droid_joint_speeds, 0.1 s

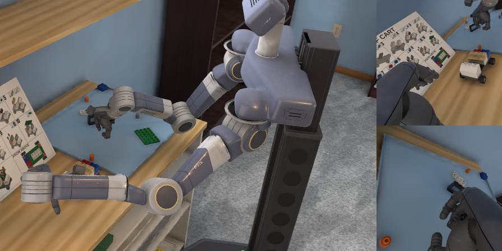R joints -4 39 -33 84 -20 -114 77, 532 -114 73, 2 -1 -100, 58 -81 2, 13, tips 17 27 106, 18 67 107, 7 44 75, -10 40 66, -22 39 59. L joints 42 73 -38 33 90 -101 -67, 583 337 170, -11 -34 -94, -50 83 -24, 96, tips 15 12 123, 21 -106 124, 4 -106 125, -13 -107 122, -28 -104 102. Torso joints 488. Base. Camera 258 1388 1098, -1 -85 -53, -99 -5 11

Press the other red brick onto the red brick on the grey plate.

[0.58, -0.25, 0.10, 0.25, -0.09, 0.24, -0.39, 0.86, 0.000, 0.000, 0.000, 0.000, 0.000, 0.000, 0.000, 0.000, 0.000, 0.000, 0.000, 0.000, 0.000, 0.000, 0.000, 0.00, 0.00, 0.00, 0.00, 0.00, 0.00, 0.00, 0.00, 0.000, 0.000, 0.000, 0.000, 0.000, 0.000, 0.000, 0.000, 0.000, 0.000, 0.000, 0.000, 0.000, 0.000, 0.000, 0.000, 0.000, 0.000, 0.00]
